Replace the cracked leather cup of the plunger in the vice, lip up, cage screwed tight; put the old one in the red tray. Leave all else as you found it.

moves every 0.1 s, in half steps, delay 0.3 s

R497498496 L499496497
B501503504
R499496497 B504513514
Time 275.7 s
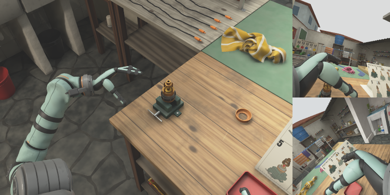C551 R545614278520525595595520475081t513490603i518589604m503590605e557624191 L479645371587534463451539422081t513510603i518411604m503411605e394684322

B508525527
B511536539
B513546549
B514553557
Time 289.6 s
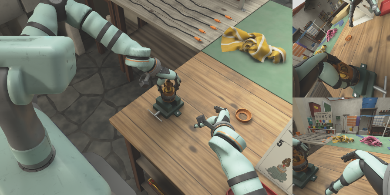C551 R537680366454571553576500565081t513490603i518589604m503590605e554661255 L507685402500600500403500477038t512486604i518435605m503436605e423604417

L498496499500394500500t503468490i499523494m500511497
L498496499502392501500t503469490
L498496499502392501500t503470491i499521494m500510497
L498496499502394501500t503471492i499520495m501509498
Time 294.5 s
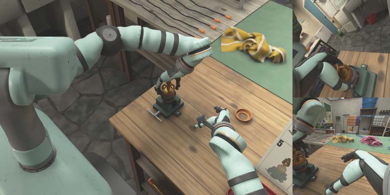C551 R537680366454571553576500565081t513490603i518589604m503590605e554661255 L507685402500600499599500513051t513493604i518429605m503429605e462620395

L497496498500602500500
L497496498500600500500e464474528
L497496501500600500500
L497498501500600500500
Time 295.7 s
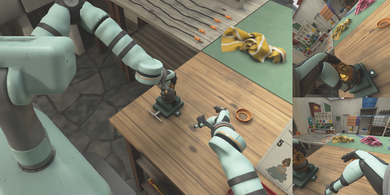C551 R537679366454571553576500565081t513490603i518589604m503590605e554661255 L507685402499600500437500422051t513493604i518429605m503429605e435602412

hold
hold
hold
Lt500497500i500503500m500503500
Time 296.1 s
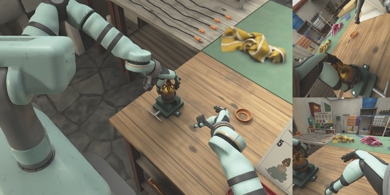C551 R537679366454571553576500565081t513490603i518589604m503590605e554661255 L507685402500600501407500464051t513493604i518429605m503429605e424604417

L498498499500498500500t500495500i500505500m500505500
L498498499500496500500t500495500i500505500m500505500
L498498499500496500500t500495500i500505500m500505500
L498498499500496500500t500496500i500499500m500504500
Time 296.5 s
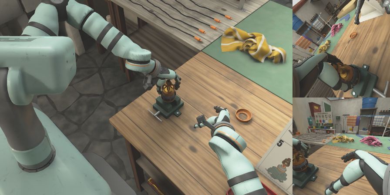C551 R537680366454571553576500565081t513490603i518589604m503590605e554661255 L507684402500600500407500464050t513492604i518429605m504429605e424604417

L498498499500490500500t500495499i500504499m500502499
L497498498500464500500t502479496i500514498m500507498
L497496498500438500500t504466489i499524494m500512496
L498496499500418500500t504464487i499525493m500513496
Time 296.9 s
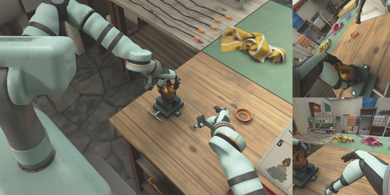C551 R537680366454571553576500565081t513490603i518589604m503590605e554661255 L507685402500600500408500462042t513488605i518433605m504435606e425604417

L501496498500404500500t504466488i499525493m500514496
L500496500502398501500t504469490i499522495m501512497
L500496500502396501500t504474493i499518496m501509498
L498496499502396501500t503479496i498514498m501507499
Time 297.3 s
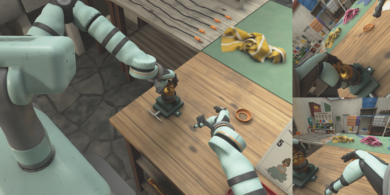C551 R537680366454571553576500565081t513490603i518589604m503590605e554661255 L507685402500600499432499427037t512485604i518434605m503436605e432603414

L498496499502396501500t503484497i499510499m500505499
L498496499503396499500t503488498i499507499m500503499
L497498501503396499500t503491499i499505499m500502499
L497498501500398500500t503492499i499505499
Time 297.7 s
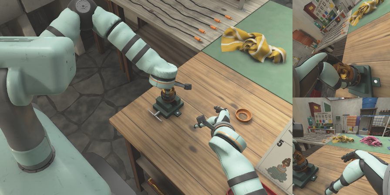C551 R537680366454571553576500565081t513490603i518589604m503590605e554661255 L507685402500600499503499400038t512486605i518435605m504436605e448604405

L497496501500398500500t503487498i499507499m500503499
L497496501500396500500t503480496i499511498m500506499e526546482
L497498501500396500500t504474494i500515497m500508498
L497498501500398500500i500516497
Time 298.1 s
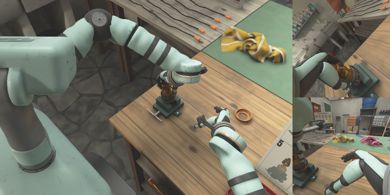C551 R537679366454571553576500565081t513490603i518589604m503590605e554661255 L507685402500600500573500432040t512488604i518435605m503436605e458610397

L496496503501398498500
L495496502501398498500t504477495i499515497
L495498502500396500500t504479495i499514497
L495498502500396500500t504480496i499513498m501506499
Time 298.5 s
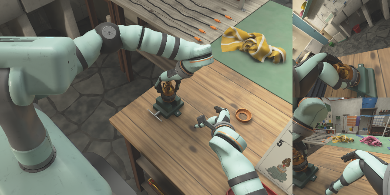C551 R538680366454571553576500565081t513490603i518589604m503590605e554661255 L507684401500600500600500503038t512486604i518435605m503436605e462619395

L495498502500398500500t503482497i499512498
L495498502498396499500t503483497i499511498m501505499e424556558
L493498501499396497500t503484497i499510498m500505499
L493498501499396497500t503484497m500504499
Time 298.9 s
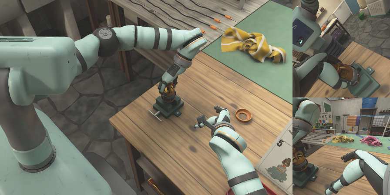C551 R538680366454571553576500565081t513490603i518589604m503590605e554661255 L508684402500600501568500573038t512487604i518435605m503436605e456626402

L495498502498396499500
L495498502498396499500t504482497i500511499m501505499
L495498502499398497500t504480496i500513498m501506499e417558513
L494498499497408496500t504479496i500514498m500507499
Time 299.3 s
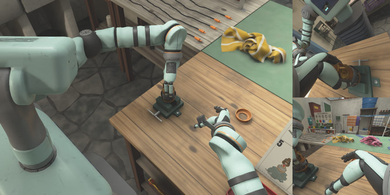C551 R537680366454571553576500565081t513490603i518589604m503590605e554661255 L507684402500600501497499600039t512487604i517435605m503436605e438638414

L494498499497426496500
L496496500498458499500
Lt505482496
L497498498t504483497i499513498
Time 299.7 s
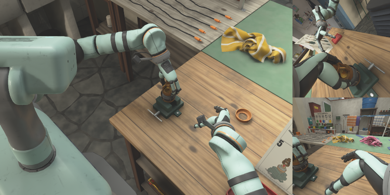C551 R537679366454571553576500565081t513490603i518589604m503590605e554661255 L507684402500600501430499571039t512486604i518435605m503436605e421649418

L497498498500498500500t504484497m501507498
Li500512498
Lt503485497i500512498m501506498
Lt502488498i500509499m501505499
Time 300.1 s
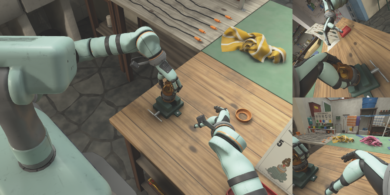C551 R537680366454571553576500565081t513490603i518589604m503590605e554661255 L507684402500600500418500557038t512486604i517434606m503436606e417651418

L495498497500502500500t501496500i500503500m500502500
Lt500501500i500499500m500499500
L497498498500504500500t500501500i500499500m500499500
L497498498501512498500t500501500i500498500m500498500
L497498498501536498500t500502500i500498500m500498500
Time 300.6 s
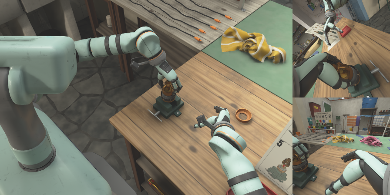C551 R537680366454571553576500565081t513490603i518589604m503590605e554661255 L507684402500600500418500557040t512487605i517433606m503435606e417651418

L498498499500562500500t501506500i500495500m500494500
L500498500500582500500t501505500
L500496500502594501500i500498500
L499494497502600501500t500501500i500501500m501500500
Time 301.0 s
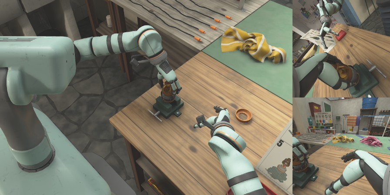C551 R537679366454571553576500565081t513490603i518589604m503590605e554661255 L507684402500600500431500572045t512489605i518430606m503432606e419650418

L499494497500602500500
L499496497500602500500
L497496498502602501500
L497494498503602499500
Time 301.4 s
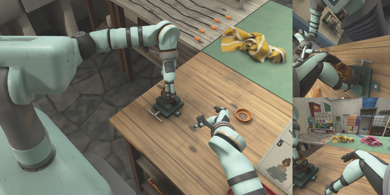C551 R537680366454571553576500565081t513490603i518589604m503590605e554661255 L507685402500600500496500600052t513493605i518428606m503428606e435640415

L498494499503600499500
L497496498504600500500
L497496498504602500500
L496498500503604502500
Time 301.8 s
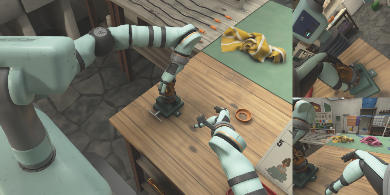C551 R537680366454571553576500565081t513490603i518589604m503590605e554661255 L507684402501600499567500574052t513493605i518429606m504428606e454628404

L496498500502602501500
L496498500502602501500
L496496500502602501500e486468508
L496496500500602500500
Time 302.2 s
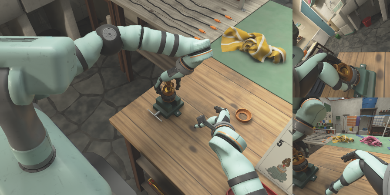C551 R537680366454571553576500565081t513490603i518589604m503590605e554661255 L507684402500600499600500505052t513493605i518429606m504428606e462620395

L496498500500600500500
L496498500501598498500
L498496499501600498500
L498496499500600500500
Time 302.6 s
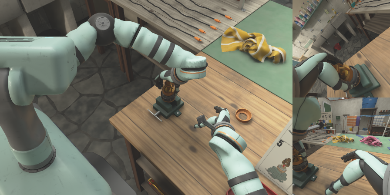C551 R537680366454571553576500565081t513490603i518589604m503590605e554661255 L507684402500600500574500433052t513493605i518429606m504428606e459611397

L496496500500600500500e444486540
L496496500498598499500
L497498501498598499500
L497498501498600499500
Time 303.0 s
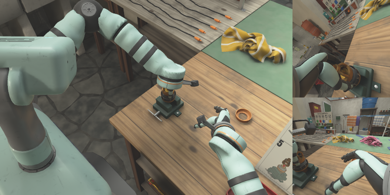C551 R537679366454571553576500565081t513490603i518589604m503590605e554661255 L507684402500600501505501400052t513493605i518429606m504428606e450604403

L497498501498598499500
L497498501498586499500
L499496502498570499500
L498496503498540499500
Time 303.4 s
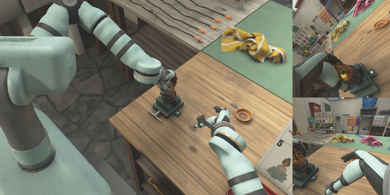C551 R537679366454571553576500565081t513490603i518589604m503590605e554661255 L507684402499600500434500425052t513493605i518429606m504428606e435603412

hold
hold
hold
hold
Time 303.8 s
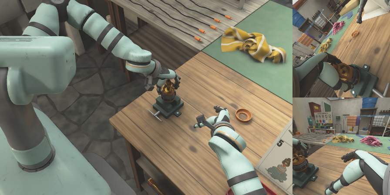C551 R537679366454571553576500565081t513490603i518589604m503590605e554661255 L507684402500600500408500460052t513493605i518429606m504428606e425604417

Lt500498500i500501500m500503500
L498498499500498500500t500495500i500507500m500505500
Li500509500m500505500
L498496499500496500500t500496500i500504500m500506500
L498496499500494500500t500496500i500499500
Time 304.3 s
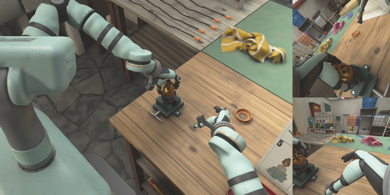C551 R537679366454571553576500565081t513490603i518589604m503590605e554661255 L507684402500600500409500459050t513492605i517429606m504430606e425604417

L497498496501490498500t500496500
L497498498501466498500t500493499i500507499m500503499
L498496499500438500500t502478495i500518496m500509497
L499496497499418502500t504466489i499526493m500514495
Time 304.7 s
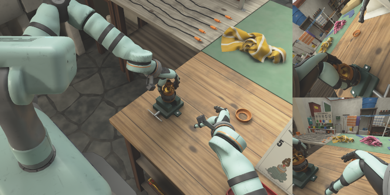C551 R537680366454571553576500565081t513490603i518589604m503590605e554661255 L507684402500600500410500455042t513488605i518433606m504435606e425604417

L499496497500404500500
L499496497502398501500t504468490i499523494
L498496499502398501500t504473492i499520495m500511497
L498496499502398501500t504478495i499516497m500508498
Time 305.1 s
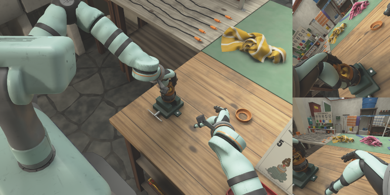C551 R537680366454571553576500565081t513490603i518589604m503590605e554661255 L507684402500600499443499418038t512486604i518435605m503437605e433604413

L498496499502398501500t504483497i499512498m501506499
L498496499502398501500t503487498i500509499m501504499
L498496499502398501500t502490498i500507499m501503499
L499496502500398500500t502492499i500506499
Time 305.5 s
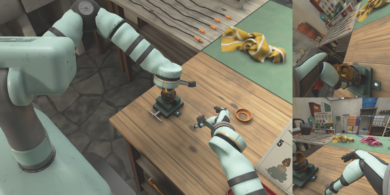C551 R537680366454571553576500565081t513490603i518589604m503590605e554661255 L507684402500600499517499401038t512487604i517435605m503437605e448604405

L499496502501398498500t503489499i499507499m500504499
L497496501503398499500t504483497i499511498m500506499
L497496501500398500500t505476495i499515497m500508498
L497496501500398500500
